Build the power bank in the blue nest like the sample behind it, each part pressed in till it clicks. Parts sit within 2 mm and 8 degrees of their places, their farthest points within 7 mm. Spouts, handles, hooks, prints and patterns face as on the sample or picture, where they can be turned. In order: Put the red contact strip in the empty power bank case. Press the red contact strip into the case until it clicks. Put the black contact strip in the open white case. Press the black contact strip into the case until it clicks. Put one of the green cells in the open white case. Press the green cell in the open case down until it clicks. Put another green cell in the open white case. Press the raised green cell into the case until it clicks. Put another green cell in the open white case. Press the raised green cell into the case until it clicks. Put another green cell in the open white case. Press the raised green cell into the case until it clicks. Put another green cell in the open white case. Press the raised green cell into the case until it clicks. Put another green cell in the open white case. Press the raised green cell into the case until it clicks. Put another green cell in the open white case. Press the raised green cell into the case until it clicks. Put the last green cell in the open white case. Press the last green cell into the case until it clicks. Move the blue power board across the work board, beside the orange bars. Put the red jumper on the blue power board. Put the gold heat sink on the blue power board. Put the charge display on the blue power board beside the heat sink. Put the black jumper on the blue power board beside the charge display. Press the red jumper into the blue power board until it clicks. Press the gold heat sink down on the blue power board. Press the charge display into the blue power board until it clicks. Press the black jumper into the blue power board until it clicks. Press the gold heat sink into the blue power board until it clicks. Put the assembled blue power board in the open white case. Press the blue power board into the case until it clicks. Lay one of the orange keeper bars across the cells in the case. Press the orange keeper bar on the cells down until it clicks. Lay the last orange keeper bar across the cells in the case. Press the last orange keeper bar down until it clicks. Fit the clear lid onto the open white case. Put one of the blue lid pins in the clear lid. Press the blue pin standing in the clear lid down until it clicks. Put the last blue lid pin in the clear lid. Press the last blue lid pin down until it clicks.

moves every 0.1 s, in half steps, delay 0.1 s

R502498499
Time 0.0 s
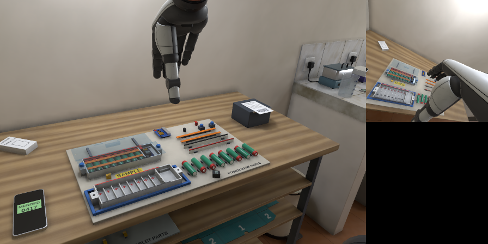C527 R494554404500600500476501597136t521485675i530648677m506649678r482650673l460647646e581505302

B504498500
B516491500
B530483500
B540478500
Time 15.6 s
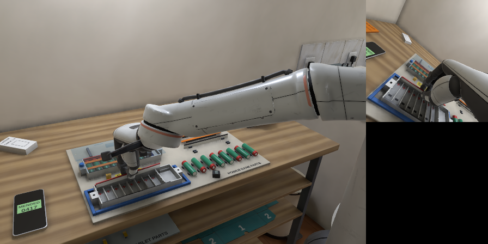C527 R469622413494598520450480584000t521555677i533575678m509574678r486561580l469559572e583531336

R503502503495500508500
R501500502
R500500500t501508498i499496499m499495498
Rt500503499i500499499m500498499
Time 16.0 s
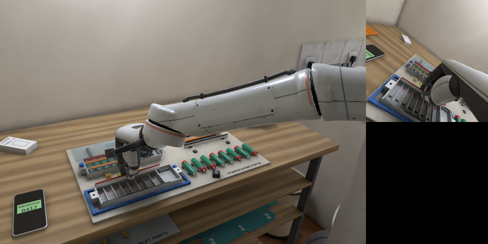C527 R469623414490598517451481585000t521555677i533575678m509574678r486561580l469559572e584531336

Rt500499500i500501500m500501500
Ri500502500m500502500
Rt500499500i500502500m500502500
Rt500498500i500502500m500502500
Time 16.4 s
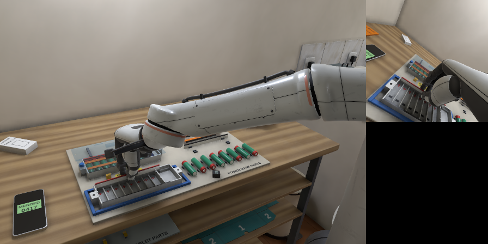C527 R469623414490598517451480585002t521553677i533576678m509576678r486561580l469559572e584531336

Rt500495500i500505500m500506500r500499502l500499502
Ri500506500m500507500r500498506
Rt501498499m500505500r500498505l501497507
Rr500498509l501498505
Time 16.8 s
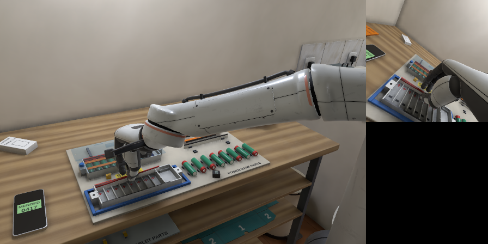C527 R469623414490598517451480585012t521549677i533582678m509583678r486559584l469558574e584531336

Rl501497505
Rr500499506l501498504
hold
Rr500500502l501500502
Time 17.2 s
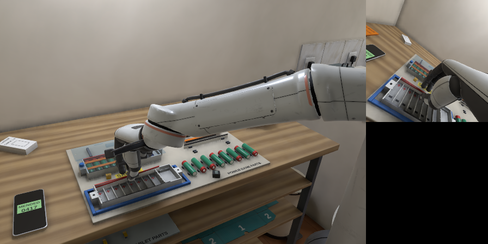C527 R469623414490598517451480585013t521549676i533583678m509584678r486557593l470554583e584531336

Rl500501502
Rt500502500i500498500m500497500l500501502
R502490499i500499500m500499500
R504484499503500501500t500505499i500498500m500497499r500500498l501501499
R510492488511500507500t500499500i500501500m500499500r500500501l500500501
R519508476521502511500t500502499i500498499m500498499r500500499l501500500
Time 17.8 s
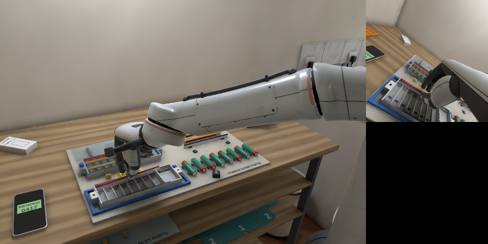C527 R469622414490598518451480585008t522552676i533582678m509582678r486557593l470555584e585531335

R523516470526502514500t500499501i500499500m500500501r500500501l500500501
R515512477521500511500t500501500m500499500
R507506489t500505499i500498500m500497499r500500497l500501498
Rt500500501i500500501m500501500r499500500l501500500
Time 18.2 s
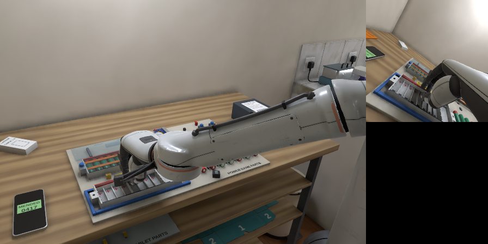C527 R472623409482592534454462580007t521552676i533581678m509580678r486557594l470555584e592532334

Rt500499501m500501501r500500501
R502498499500500500500i500501500m500502501r500500502
R502498499t500499500
hold
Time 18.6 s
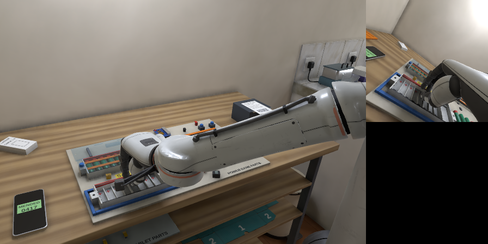C527 R472623409481592534454461580006t521553677i533581678m509581678r486557594l470555584e592532334

R503502501
R503506501
R501506502
R499506504
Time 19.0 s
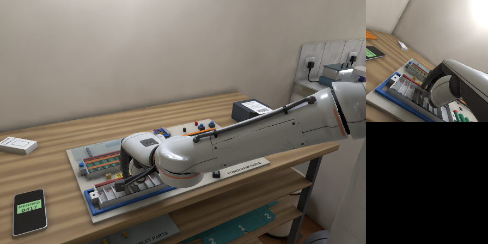C527 R472624409481592535454461580007t521552677i534581678m509581678r486557594l470555584e592532334

hold
R501500504
R501502502
R503504501
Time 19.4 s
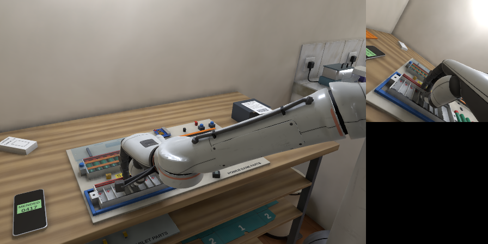C527 R472625410481592534454461580007t521552677i533579677m509580678r486557594l470555584e591532334

R503508501
R501512502i501502501
R501516502
R499522504
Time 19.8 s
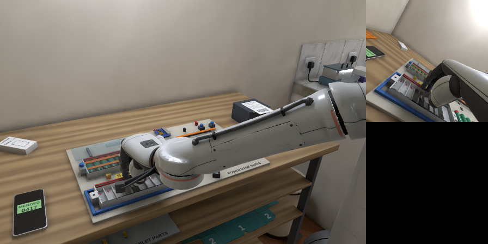C527 R472625410481592535455460580006t521552677i533579677m509580678r486557594l470555584e591532334

R499526504
R499530504i501504502m500503501
R499532504497500497500i501505502
hold
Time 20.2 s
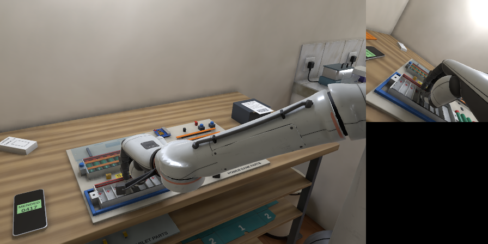C527 R472625410479591536456459579005t521552677i533578677m509579677r486557594l470555584e590532334

Ri502506502m500504502
hold
Ri502507502
R499522504m500504502
R501502502m500505502
R505484507t500498500i502510502m500507502
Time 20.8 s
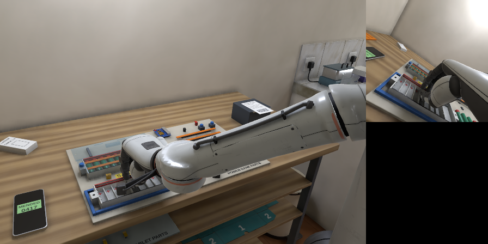C527 R472625409479591535455459580006t521552677i534580678m509580677r486557594l470555584e591532334

R512468517496500495500m501507502
R531462538494500496500i501509502m500502500
R554472561492500496500i499498499m500498499
R567480574492500496500i499495499m500497499
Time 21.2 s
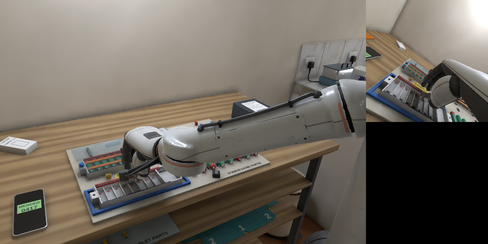C527 R475620413482593533454463581016t522550677i535589680m509587679r486557594l470555584e595533332

R568486575492500496500i499495499
R567490574492500495500
R561492567494500496500m500499500
R556492561494500496500i500499500
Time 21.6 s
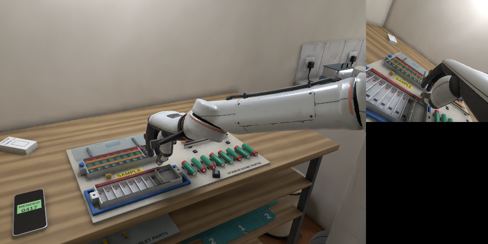C527 R490618429485596525452470583012t521550677i534584678m509584678r486557594l470555584e595533325

R555496559494502496500
R553496559494502496500
R553498559494500496500
R556498561496500495500
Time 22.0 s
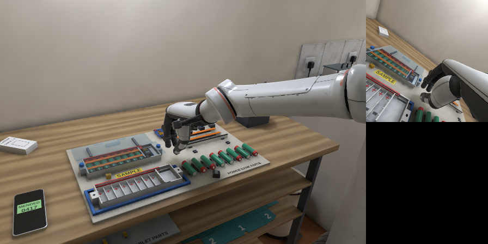C527 R501617442487597520452476584011t521550677i534583678m509583678r486557594l470555584e589533324

R562500567494500496500
R567502574494500494500
R572504582494500494500
R575508584492500495500
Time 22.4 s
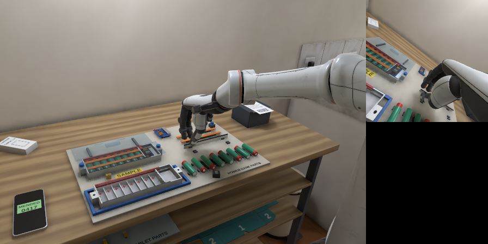C527 R516617459491599514451483585011t521550677i534583678m509583678r486557594l470555584e580531334

R568512575492500495500
R557516562496500495500
R537520538499500496500
R516522515
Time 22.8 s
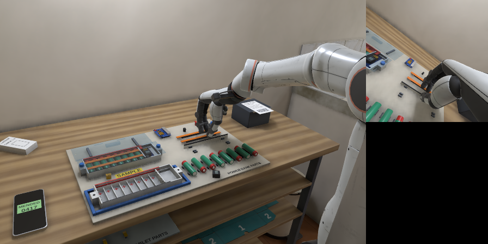C527 R529619473493599508450489586011t521550677i534583678m509583678r486557594l470555584e577531345

R503514503
hold
hold
hold
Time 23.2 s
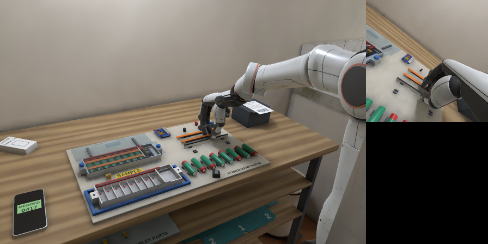C527 R531623475494599508450490586011t521550677i534583678m509583678r486557594l470555584e576531348

hold
R501498497
R499498496
hold
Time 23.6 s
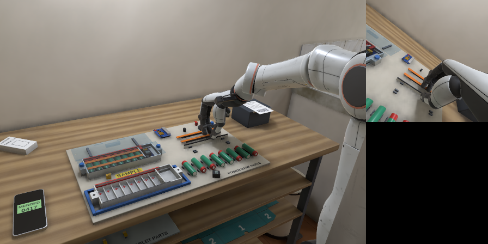C527 R531623475494599508450490586011t521550677i534583678m509583678r486557594l470555584e576531347

hold
hold
R496502495
R491506493
R489508493
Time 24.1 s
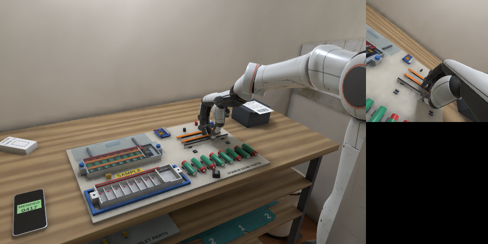C527 R530623475494599508450490586011t521550677i534583678m509583678r486557594l470555584e576531347

R491508493499500498500
R494514496
R499518498
R502518499
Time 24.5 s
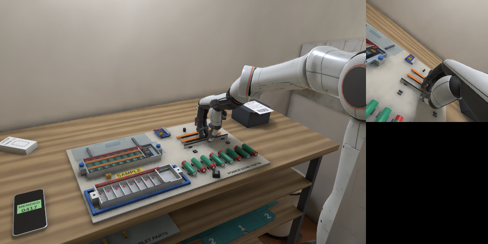C527 R528625474495600508450491586011t521550677i534583678m509583678r486557594l470555584e576531348

R501510497
R499504498
Rt500499500
hold
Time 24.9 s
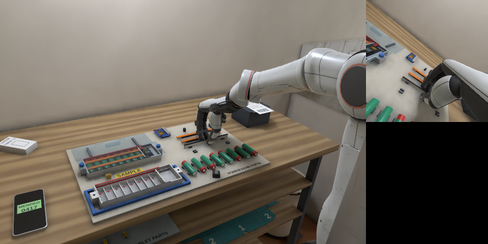C527 R528628474495600508450491586011t521550676i534583678m509583678r486557594l470555584e576531348

Rt500502500i500496500m500496500
Rt500504501i500494500m500494500
Rt501504500i500494499m500494499
Rt501506500i500494500m500494500
Rt501507499i500496500m500496500
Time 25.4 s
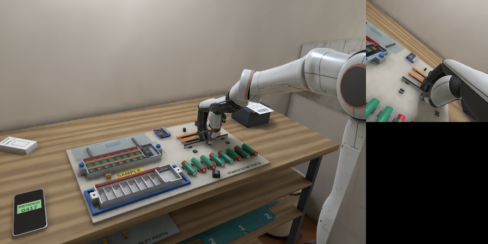C527 R528627473495600508450491586004t521552677i534577678m509577678r486557594l470555584e576531348

Rt500508499m500499500
Rt500504499i499497499m500498499
Rt501509497i498496498m499496498r500500497l500501497
Rt501513495i498494497m499494497r500500496l501500496
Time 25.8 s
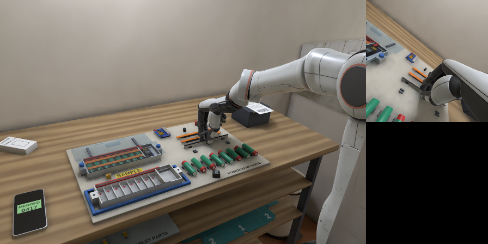C527 R528627473495600508450491586000t521554678i534575679m509575678r486557594l470555584e576531348

Rr500500496l501501496
R502500499i499493498m500494497r500500496l501501496
R502496499r500500496
R502488499r500501496l500501497
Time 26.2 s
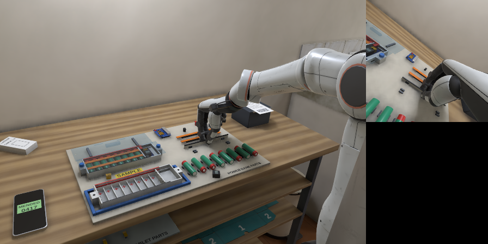C527 R528628474495600508450491586000t521555677i534574678m509574678r486557588l470557579e576531348

R502482499r500501496l500501497
R501480497
R498482494r499501496l500501497
R487484481
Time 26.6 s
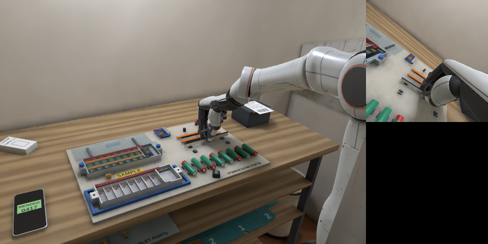C527 R528624473495600508450491586000t521555677i534574678m509574678r486558583l470558575e576531347

R474486463
R459486438497500497500r500502498l500501498
R448486421
R440486411497500497500
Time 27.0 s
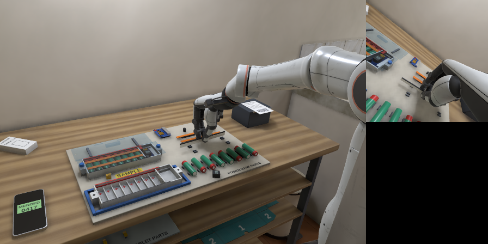C527 R523622466496600507450492586000t521555677i534574678m509574678r486559580l469559573e577531341

R436488406496500495500
R434488407496498495500
R434490407495498498500
R436490406495500498500
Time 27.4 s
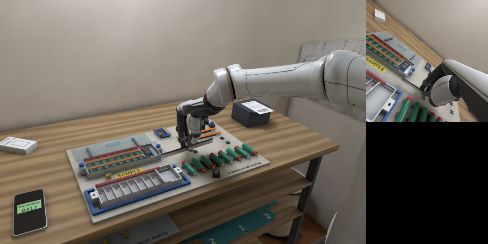C527 R509619446499600506450494586000t521555677i534574678m509574678r486560580l469560572e583531331

R436492406494500496500
R434492407494500496500
R432494406
R435496409495498498500
